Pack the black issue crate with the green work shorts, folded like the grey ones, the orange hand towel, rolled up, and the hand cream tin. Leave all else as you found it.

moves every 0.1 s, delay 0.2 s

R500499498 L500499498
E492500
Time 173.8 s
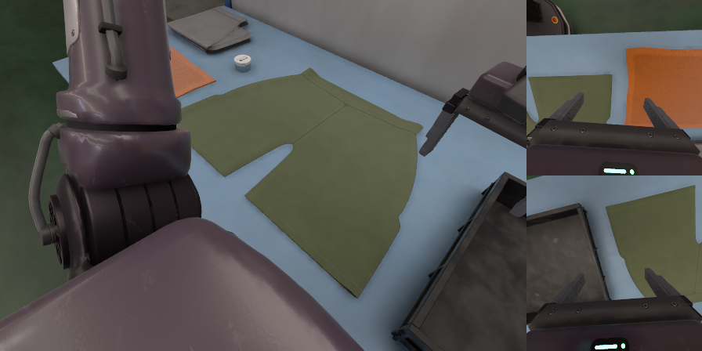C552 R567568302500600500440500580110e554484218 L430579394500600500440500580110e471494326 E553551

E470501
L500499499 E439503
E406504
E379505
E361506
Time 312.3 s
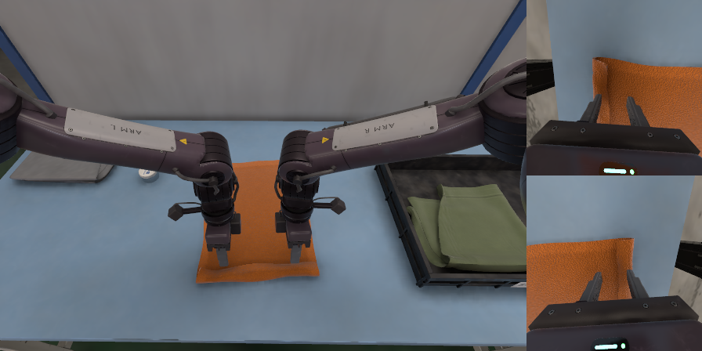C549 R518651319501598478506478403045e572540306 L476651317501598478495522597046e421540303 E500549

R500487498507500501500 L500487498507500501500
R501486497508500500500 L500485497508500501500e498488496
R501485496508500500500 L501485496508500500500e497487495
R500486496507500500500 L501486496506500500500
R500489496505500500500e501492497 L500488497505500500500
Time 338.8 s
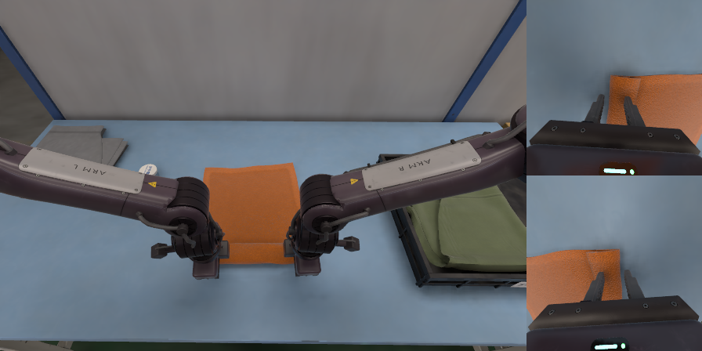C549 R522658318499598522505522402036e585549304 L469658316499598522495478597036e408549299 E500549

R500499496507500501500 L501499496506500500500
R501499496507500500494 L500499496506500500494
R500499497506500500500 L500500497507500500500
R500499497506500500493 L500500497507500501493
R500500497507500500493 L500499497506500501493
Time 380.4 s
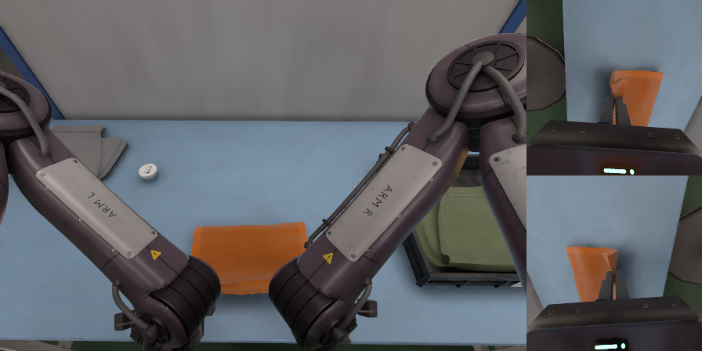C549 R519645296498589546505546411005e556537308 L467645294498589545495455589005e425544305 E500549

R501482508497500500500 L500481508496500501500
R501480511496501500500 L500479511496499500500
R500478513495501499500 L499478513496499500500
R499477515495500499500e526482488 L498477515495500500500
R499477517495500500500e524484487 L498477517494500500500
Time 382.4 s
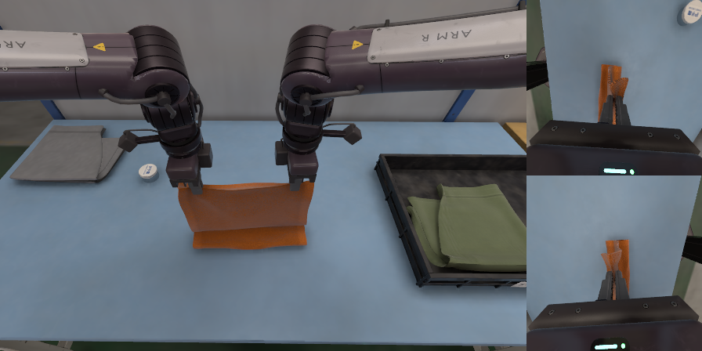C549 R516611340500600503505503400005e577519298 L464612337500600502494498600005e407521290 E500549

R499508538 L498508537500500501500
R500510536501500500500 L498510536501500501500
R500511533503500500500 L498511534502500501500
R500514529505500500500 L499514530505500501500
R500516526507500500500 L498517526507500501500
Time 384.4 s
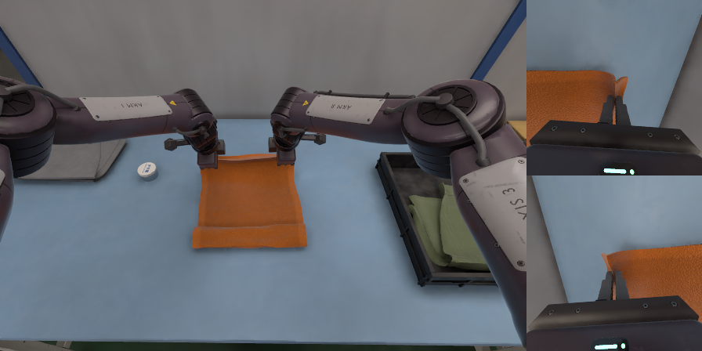C549 R513646394498590544505544410005e555549308 L461647391497590544495456590005e425546305 E500549

R502512505505501500500 L500511506505499500500e505518501
R501507504505501500500 L499507505504500500500e502516500
R501505503e498514498 L499506502503500500500e504513499
R501503501502500500500 L499503500e503509500
hold
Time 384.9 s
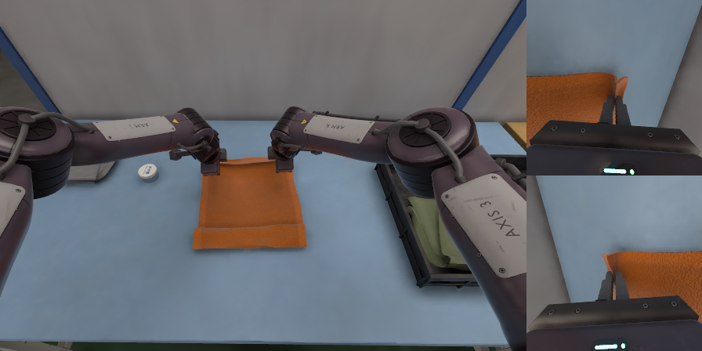C549 R513654399498585552505552415005e554558308 L460655395497586551495449586005e425556305 E500549

hold
L500498499
R501498498500500500513 L500498499500500501513
L500498499
R501498498499500500525 L500497499500499500525
R501497498498500500500 L500496500499499500500
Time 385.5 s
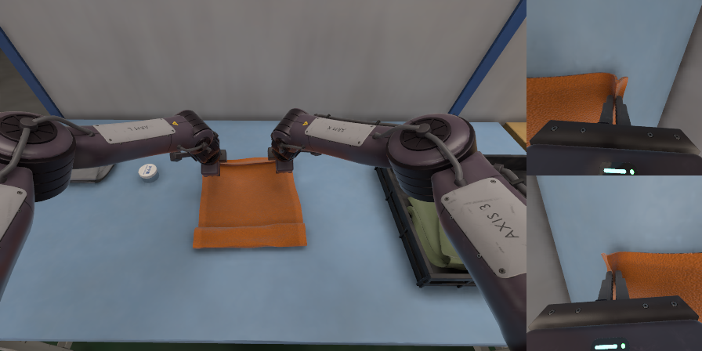C549 R513655399498585553505553415005e555560308 L460655396497585552495448585005e425558305 E500549

R501496499498500500531 L500496500498500500531
R499496499498500501500 L502496499
R499496498498500500500 L502495499498500500500
R500496498498500500500 L501495499
L501496499499500501500
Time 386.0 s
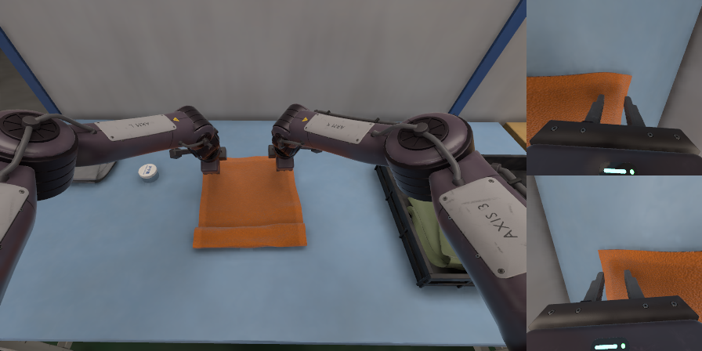C549 R513654399497587550505550413036e554560308 L460654396497586550495450586036e426557305 E500549

R501495497498500501500 L501495497498500500500
R501490494497500501500 L501490495497501499500
R502483491496499502500 L500484491496501498500
R502478487495499503500 L501478487495501496500
R502475482493499504500 L501475483494501495500
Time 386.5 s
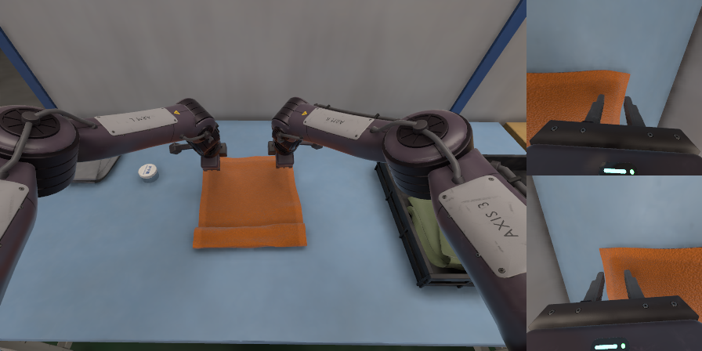C549 R513651399497589546504546411036e553558308 L460651396497588547495453588036e427555305 E500549

R502477478492499505500 L501476479492501494500
R502484476491498506500 L502484476492501494500
R502493473492498506500 L502493474493501493500
R502499471493499506500 L501499472493502493500
R502501470493499506500e518498496 L501500470493502493500e484497493
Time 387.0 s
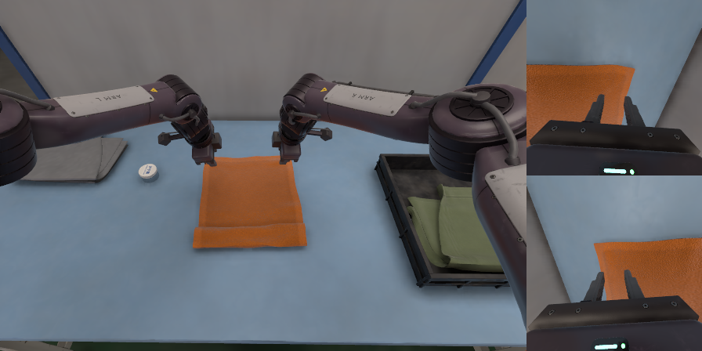C549 R514640390488593534503534406036e564549308 L461640387507593535493465593036e418548303 E500549

R501501469493498506500 L502501468494501493500e484498492
R502501467493498506500 L502501467494501493500e483503491
R502501464493499507500 L502502465494502493500
R502503462493498507500 L502503463494502494500
R502504461493498506500 L503504461494502494500
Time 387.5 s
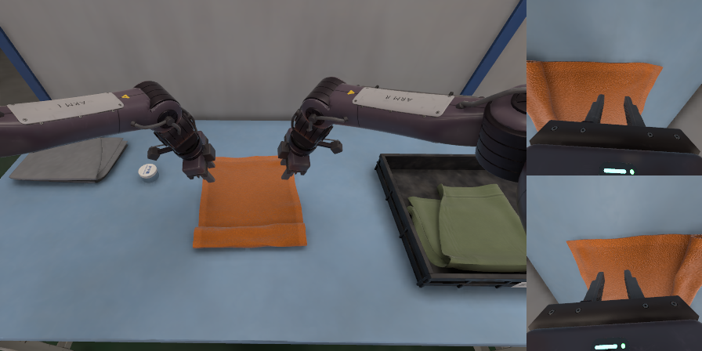C549 R515640373477595521503522403036e578547306 L462640370521595524491478597036e406547297 E500549

R503505460493499506500 L503504460494501493500
R503507457493499506500 L502507457493501493500
R502508455493498506500e522506489 L502509455493502493500e483506485
R502508458493498506500 L502508458494502493500
R502508463494499505500 L502508463495501494500
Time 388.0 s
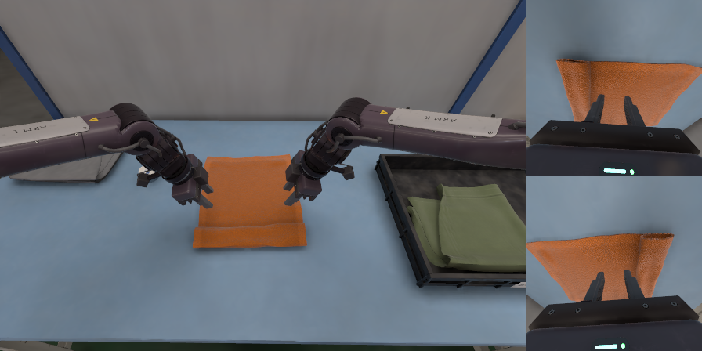C549 R516643352465593508503510401036e593551299 L463643349533594512492490599036e393551288 E500549

R502508470496499504500 L502508470496501496500
R502506478497499503500 L501506478497501497500
R501503486498499502500 L501503486
hold
hold
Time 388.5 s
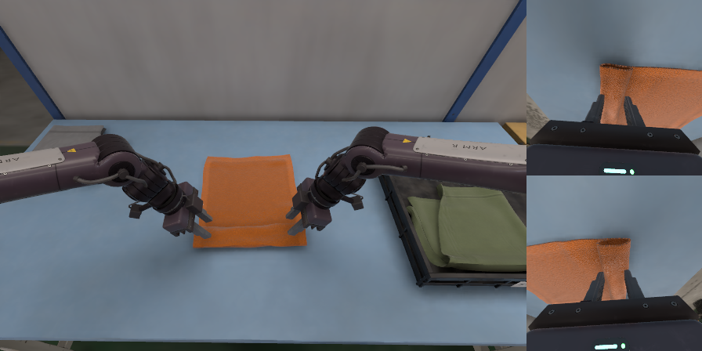C549 R517647334457590498505501400036e602555294 L464648331542590503494499600036e386554281 E500549

R501500499
hold
R500500499
R500500501 L500499500
hold
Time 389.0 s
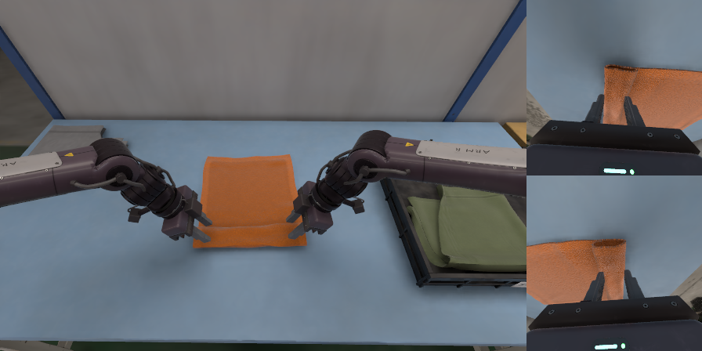C549 R517648333456590498506500400036e603555293 L465648330543590503494500600036e385554280 E500549

hold
hold
R499499497501501498497 L501500497501500502500
R498500494503501496500 L502500496502500504497
R497500492505501494500 L503500494503499507500
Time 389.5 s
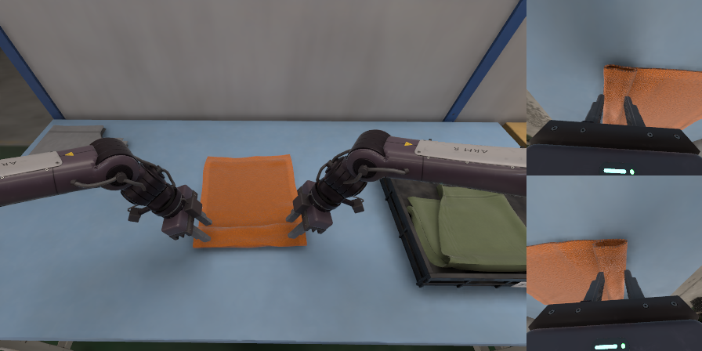C549 R517648333457590498505500400036e603555293 L464648330542590503494499600036e386554280 E500549

R497500490506501491500 L504500492504499510500
R497500490507501489497 L504501492505499512500
R498501490508502488500e483492512 L504501493505499513500e517493518
R498501492508502488500e479492513 L503501495505498513500e520492520
R499501494508502488500e477494513 L503500496506498513500
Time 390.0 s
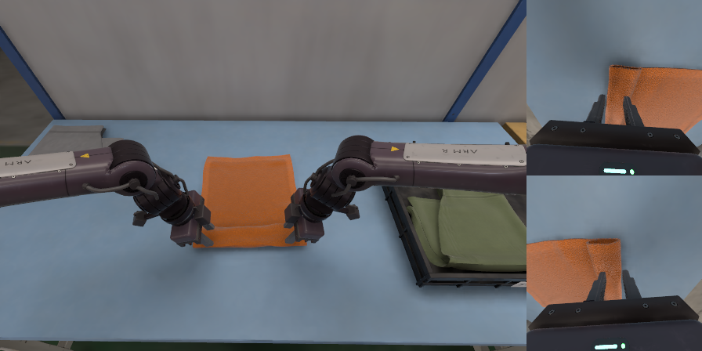C549 R515649329471595509504510401029e599553296 L466649327526596510493491599033e389553284 E500549

R500501495508502488500 L501501496506499513500
R500500497508501488500 L500501498505499512500
R501503499507501490497 L499504499504499510500
R501507501505501493500 L499508500503500506500
R501515502503501496500 L500516501501500503500
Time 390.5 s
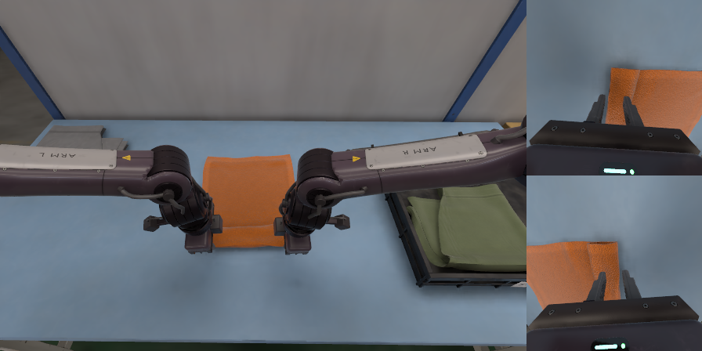C549 R515649327494597524505525403029e587550303 L467650326503598520494480598033e399550293 E500549

R500521502 L500521501500500501497
R500520501500500500497 L500519501
R500514502 L500513501501500500500
R500507501502500500497 L500506500503500500497
R500501500504500501500 L500501499506500500500
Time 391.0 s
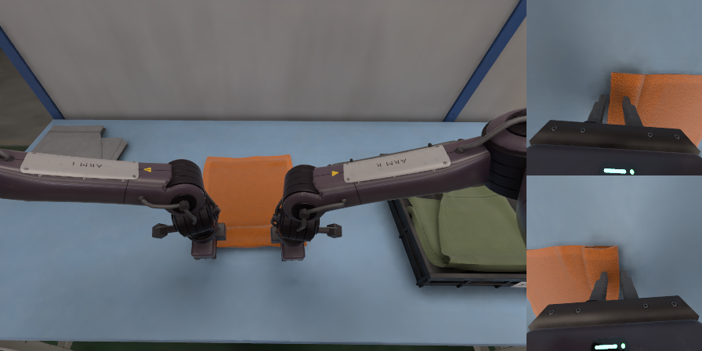C549 R515658328499596528505528404023e580554305 L466659327499598522495478597030e404554296 E500549

R500499500504500501497 L500499498507500500497
R501499501504500500500 L501499498507500500500
R501500501504500500497 L500499499507500500497
R500500501505500500500e497499501 L500499499507500501500
R500498500506500500497 L500500499507500501497
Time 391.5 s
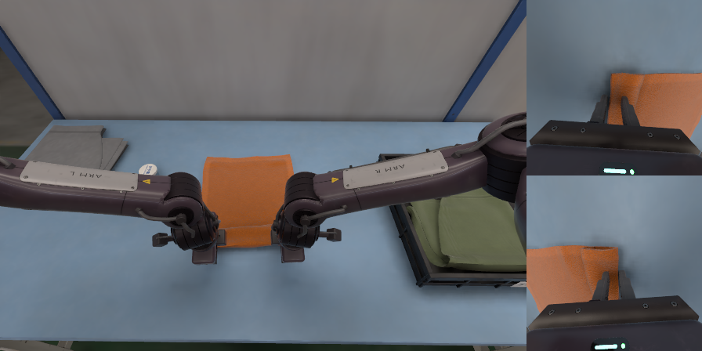C549 R515659329498594534505534406014e580556305 L467660327499595533495467594022e403556296 E500549

R500497499507500501500 L501499498507500500500e501500501
R500498499505500501497 L500499498505500500497
R501498499 L501499499
R501499499500500500497 L501499499500500500497
hold
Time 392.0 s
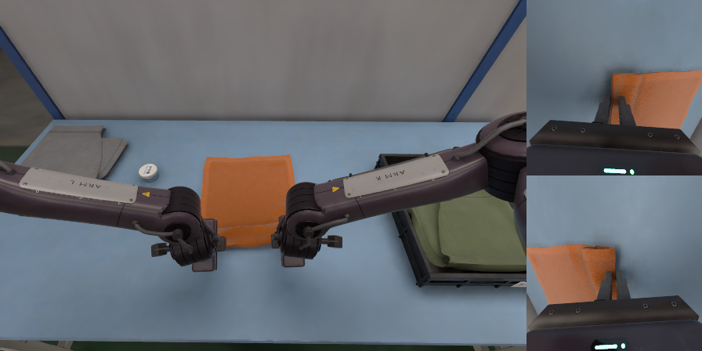C549 R515659330497590543505543410007e580556305 L466660327498590543495457590016e403556296 E500549

L500500499500500500497
R500499498499500500500 L500499499
R500495495497500499500 L500495496497500500497
R500492493494500499500 L501491493493500500500
R500491491492500500500 L501490491492500500500
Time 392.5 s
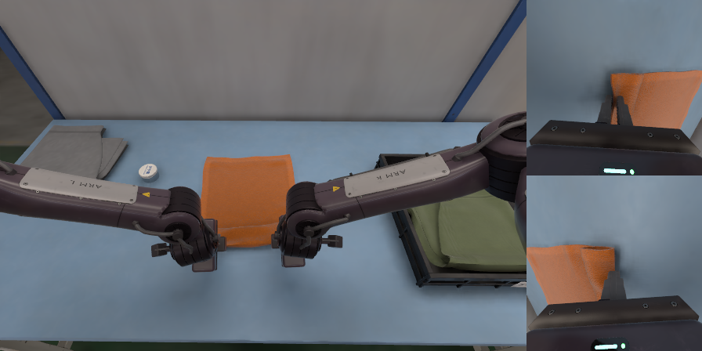C549 R515659329498591541505541409000e580556305 L466659326498591542495458591005e404556296 E500549

R501490491492500500500 L501490491492500500500
R501490491492500500500 L501490491492499499500
R501491491492500500500 L500490491492499499500
R500491491493500499500 L500489491492500500500
R501491490493500499500 L501490490492500500500
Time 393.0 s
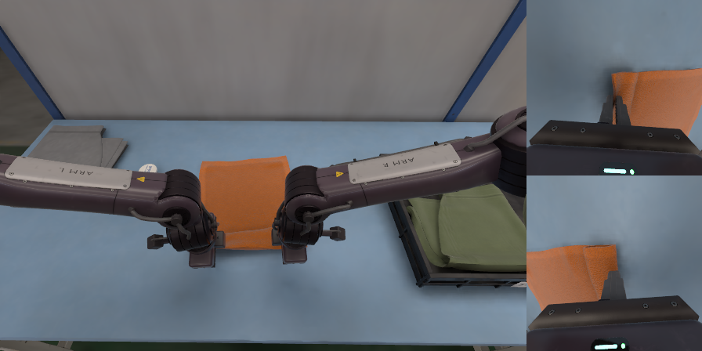C549 R515654325498596528505528404000e582553305 L467654322499596528494472596005e402553296 E500549

R501493488493500500500 L501493488493500500500
R501496486493500500500 L501496486493500500500
R501497485493500500500 L501497485493500500500
R501498484493500499500 L501497485494500500500
R501498484494500499500e498497501 L501497485494500500500e501502500
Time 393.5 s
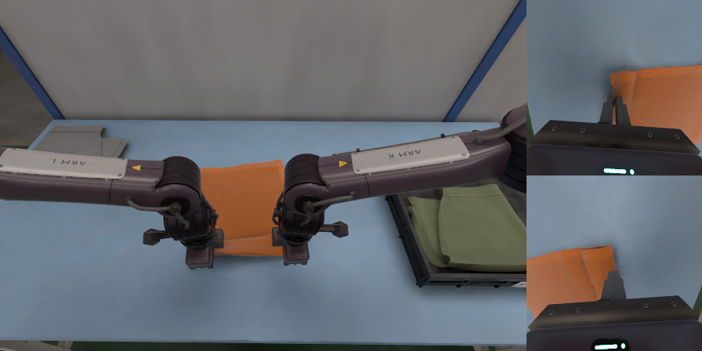C549 R515650319499599515505515401000e583551305 L467651316499599514494486599005e402551295 E500549

R501497484494500500500 L501497484493500499500e500498500
R501497484494500500500 L501498484493500499500
R501497485493500500500 L501497485494500500500
R501498485493500499500 L501497485493500500500
R501497485494500499500 L501497485493500500500
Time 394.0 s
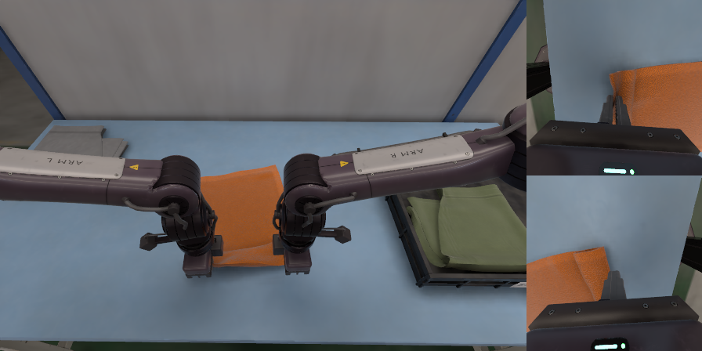C549 R516650310500600502505502400000e583550305 L468650308500600502494498600005e402551295 E500549

R501497484494500500500 L501497485494500500500
R501497485494500500500e500497500 L501497485494501500500
R501498490496500500500e499493501 L501498490
Re498498500
Le500498501
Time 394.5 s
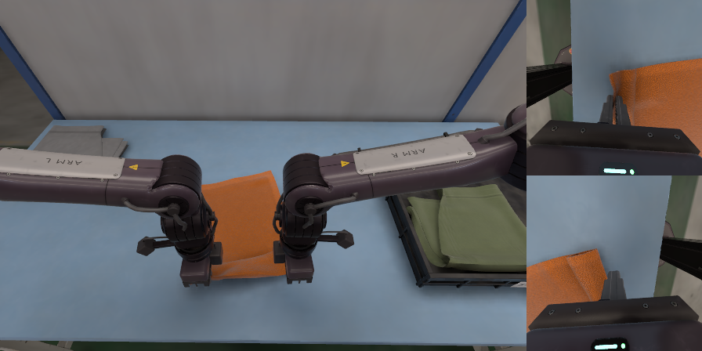C549 R516648303501600491505491401000e583550304 L468648301500600490495510599005e402551295 E500549

hold
hold
hold
hold
hold
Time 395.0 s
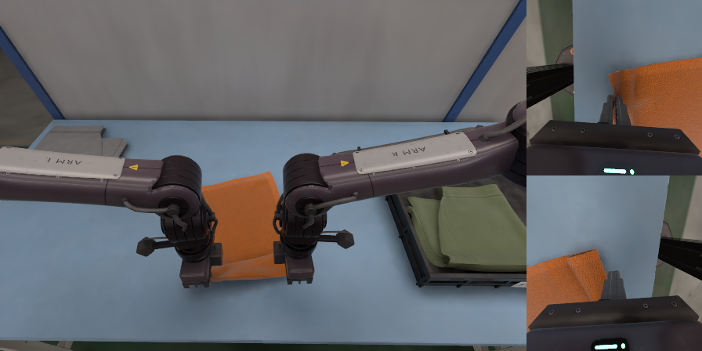C549 R516648303501599490505490401000e583549305 L468648301500600490495510599005e402550295 E500549

R499499500 L500499499
hold
R500499499
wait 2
R500500501502499500525
R500500503503498500535
R500500505505496501500
R499501507507495501500
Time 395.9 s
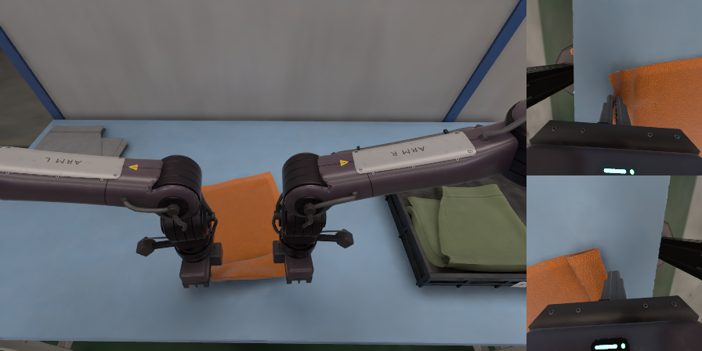C549 R516648303501600491506491401000e582549305 L468648301500600490495510599005e402550295 E500549

R499502509509495501500
R499503509509494501500
R499504507509494502500
R499505506509494502500
R499507504507495501500
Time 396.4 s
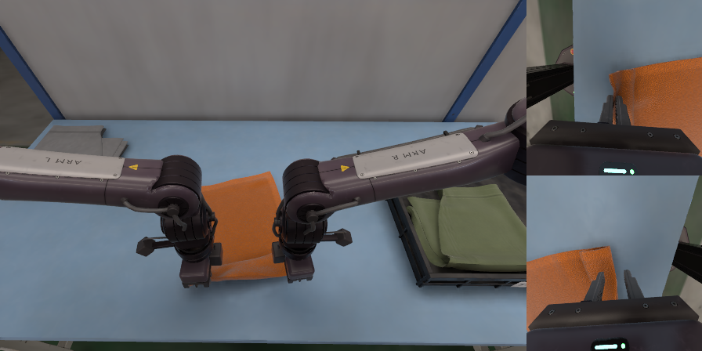C549 R515649308499600504515504401035e582548305 L468648301500600490495510599005e402550295 E500549

R500510503505497500500
R500515502503499500500
R500519501501499500497
R500516500
R500511499
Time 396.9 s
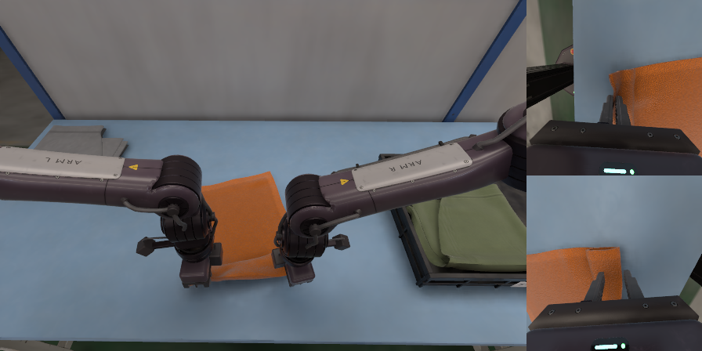C549 R515655311497599516522516404035e582551305 L468648301500600490495510599005e402550295 E500549

R500505498502501501500
R500501498503501501500
R501500498503500501497
R501500498503500501500
R501500497503500501497
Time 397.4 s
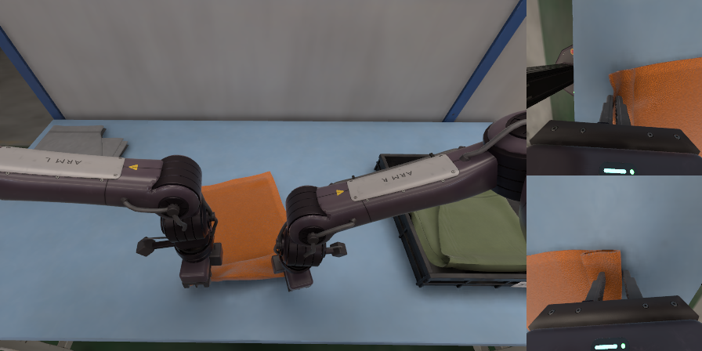C549 R515660311496598518522518404032e581555305 L468648301500600490495510599005e402550295 E500549

R501500497503500500500
R500500498503500500497
R500499498503500501500
R500499497504500501497
R501498498505500501500
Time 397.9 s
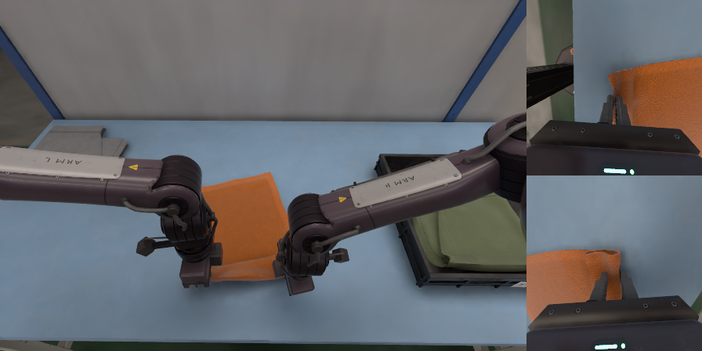C549 R515660310495597524522524405023e582555305 L468648301500600490495510599005e402550295 E500549

R501498499503500501497
R500499499
R500500499500500500497
hold
R501499499500500500497
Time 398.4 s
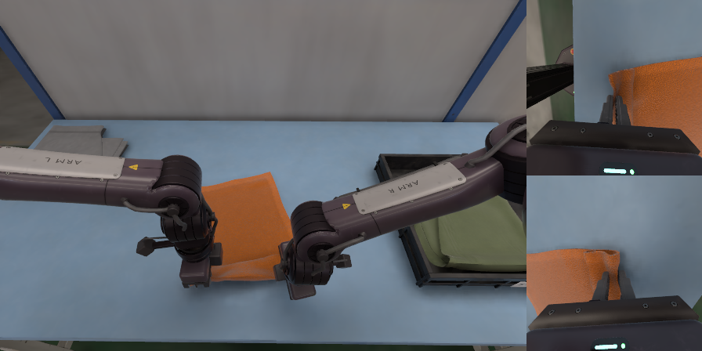C549 R515660310493596529521530407017e583556305 L468648301500600490495510599005e402550295 E500549

hold
R500500499500500500497
R500500499
R500499499500500500497
hold
